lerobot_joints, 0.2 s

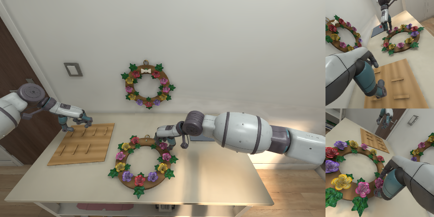R joints 86 44 -87 108 65 -41 4, 649 -5 59, 5 7 -100, 46 89 8, 24, tips 21 28 153, 22 90 155, 9 55 90. L joints 68 64 -45 86 104 -72 -60, 694 439 143, 0 0 -100, -35 94 0, 31, tips 24 -23 135, 24 -93 136, 8 -55 93. Torso joints 492. Base. Head 0 38. Camera 195 0 670, 79 0 -62, 0 -100 0
{"right_j1.pos": 86.3, "right_j2.pos": 43.5, "right_j3.pos": -86.6, "right_j4.pos": 108.0, "right_j5.pos": 64.6, "right_j6.pos": -40.7, "right_j7.pos": 4.2, "right_grip.pos": 20, "right_thumb_x.pos": 21.1, "right_thumb_y.pos": 27.8, "right_thumb_z.pos": 153.1, "right_index_x.pos": 21.9, "right_index_y.pos": 89.9, "right_index_z.pos": 155.1, "right_middle_x.pos": 8.7, "right_middle_y.pos": 54.6, "right_middle_z.pos": 90.4, "left_j1.pos": 67.5, "left_j2.pos": 64.5, "left_j3.pos": -45.4, "left_j4.pos": 86.4, "left_j5.pos": 103.7, "left_j6.pos": -72.0, "left_j7.pos": -59.7, "left_grip.pos": 26, "left_thumb_x.pos": 24.0, "left_thumb_y.pos": -23.0, "left_thumb_z.pos": 135.4, "left_index_x.pos": 24.3, "left_index_y.pos": -93.4, "left_index_z.pos": 136.3, "left_middle_x.pos": 8.0, "left_middle_y.pos": -54.7, "left_middle_z.pos": 93.1, "t1.pos": 491.7, "forward.pos": 0.0, "left.pos": 0.0, "turn_left.pos": 0.0, "pan.pos": 0.0, "tilt.pos": 38.1}

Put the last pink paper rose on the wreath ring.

{"right_j1.pos": 86.1, "right_j2.pos": 43.5, "right_j3.pos": -86.7, "right_j4.pos": 107.8, "right_j5.pos": 64.5, "right_j6.pos": -40.5, "right_j7.pos": 4.1, "right_grip.pos": 17, "right_thumb_x.pos": 21.1, "right_thumb_y.pos": 30.0, "right_thumb_z.pos": 153.5, "right_index_x.pos": 22.2, "right_index_y.pos": 86.5, "right_index_z.pos": 154.0, "right_middle_x.pos": 8.6, "right_middle_y.pos": 54.6, "right_middle_z.pos": 90.4, "left_j1.pos": 67.5, "left_j2.pos": 64.5, "left_j3.pos": -45.4, "left_j4.pos": 86.4, "left_j5.pos": 103.7, "left_j6.pos": -72.0, "left_j7.pos": -59.7, "left_grip.pos": 26, "left_thumb_x.pos": 23.9, "left_thumb_y.pos": -22.8, "left_thumb_z.pos": 135.4, "left_index_x.pos": 24.4, "left_index_y.pos": -93.4, "left_index_z.pos": 136.2, "left_middle_x.pos": 8.0, "left_middle_y.pos": -54.8, "left_middle_z.pos": 93.1, "t1.pos": 491.7, "forward.pos": 0.0, "left.pos": 0.0, "turn_left.pos": 0.0, "pan.pos": 0.0, "tilt.pos": 38.1}
